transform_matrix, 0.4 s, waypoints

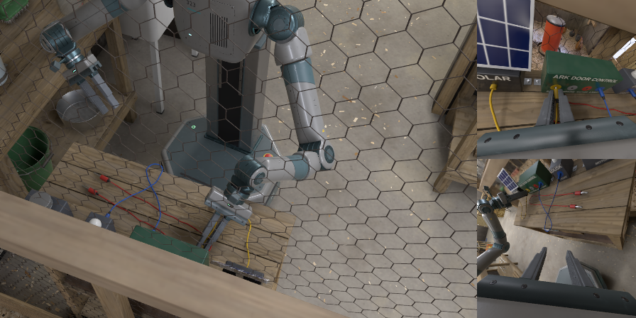R 472 -178 125, 15 69 -71, 15 -72 -67, 50. L 737 302 49, 71 -20 -67, 9 -92 37, 11. Base. Camera 1311 635 1388, -54 -23 -81, -43 90 4
right matrix: 0.977 0.151 0.154 0.472 0.003 -0.722 0.692 -0.178 0.215 -0.675 -0.706 0.125; gripper: 0.050
left matrix: 0.696 0.089 0.712 0.737 0.327 -0.923 -0.204 0.302 0.639 0.374 -0.672 0.049; gripper: 0.011
base: 0.000 0.000 0.000

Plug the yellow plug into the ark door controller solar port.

right matrix: 0.975 0.151 0.164 0.473 -0.003 -0.726 0.688 -0.178 0.223 -0.671 -0.707 0.125; gripper: 0.049
left matrix: 0.679 0.087 0.729 0.756 0.331 -0.923 -0.198 0.304 0.656 0.375 -0.655 0.049; gripper: 0.000
